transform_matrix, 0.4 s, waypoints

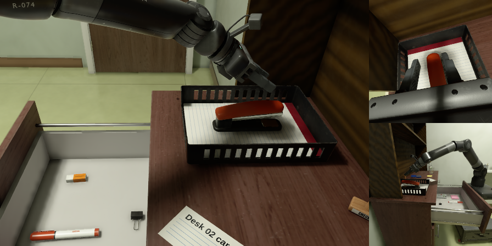R 890 224 375, 81 -12 -58, -15 -99 0, 45. Camera 550 -349 720, 20 77 -60, 97 -22 4
matrix: 0.569 -0.152 0.808 0.890 -0.088 -0.988 -0.124 0.224 0.817 -0.001 -0.576 0.375; gripper: 0.045

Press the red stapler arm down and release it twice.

matrix: 0.570 -0.152 0.807 0.840 -0.087 -0.988 -0.124 0.233 0.817 0.001 -0.577 0.426; gripper: 0.098
